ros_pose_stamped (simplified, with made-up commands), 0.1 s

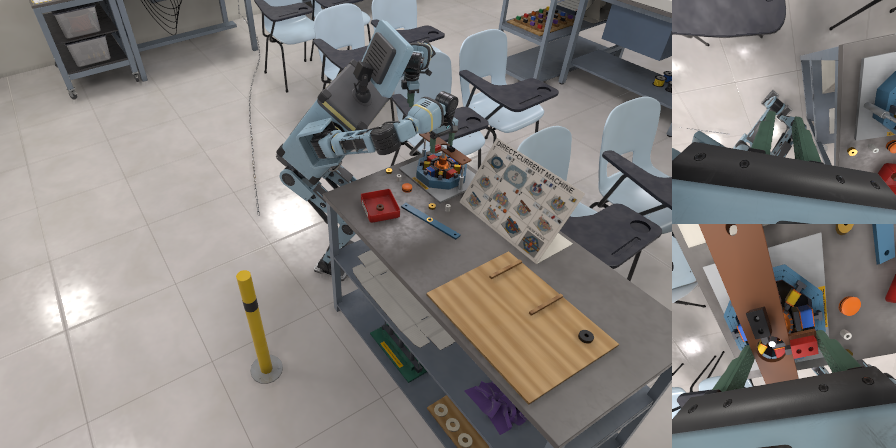R 543 -60 167, 0 -1 -100, -56 -83 1, 85. L 310 218 184, 0 0 -100, 53 -85 1, 25. Base. Camera 956 -1867 1395, -34 66 -67, 91 42 -4
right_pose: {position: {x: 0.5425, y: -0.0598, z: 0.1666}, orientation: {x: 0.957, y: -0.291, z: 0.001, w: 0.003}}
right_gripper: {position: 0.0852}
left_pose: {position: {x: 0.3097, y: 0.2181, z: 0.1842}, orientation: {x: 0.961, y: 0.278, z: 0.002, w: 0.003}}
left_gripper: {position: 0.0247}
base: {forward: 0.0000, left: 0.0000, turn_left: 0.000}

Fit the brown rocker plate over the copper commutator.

right_pose: {position: {x: 0.5424, y: -0.0598, z: 0.1644}, orientation: {x: 0.957, y: -0.291, z: 0.002, w: 0.003}}
right_gripper: {position: 0.0758}
left_pose: {position: {x: 0.3095, y: 0.2180, z: 0.1843}, orientation: {x: 0.961, y: 0.278, z: 0.002, w: 0.003}}
